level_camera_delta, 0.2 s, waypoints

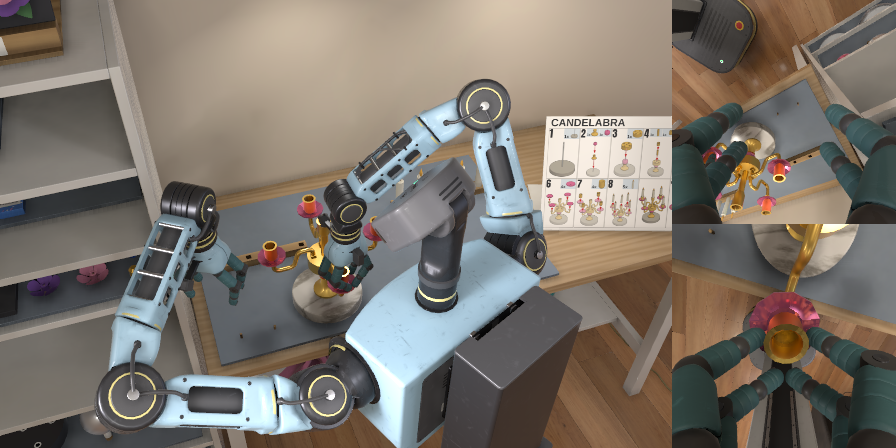R -5 1070 983, 0 100 2, 83 -1 56, 30, tips 19 -22 130, 19 25 131, -19 9 127, -19 -8 127. L -243 926 838, 3 99 10, -97 0 24, 65, tips 18 40 131, 19 -41 131, -19 -40 131, -19 40 131. Base. Camera 1285, -2 68 73, 100 3 0

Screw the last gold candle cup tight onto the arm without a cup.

R503499503500472500509t500495500i500503501m500514503r500486503 L500500500500500500501t500500500i500499500m500500500r500500500 B500500500
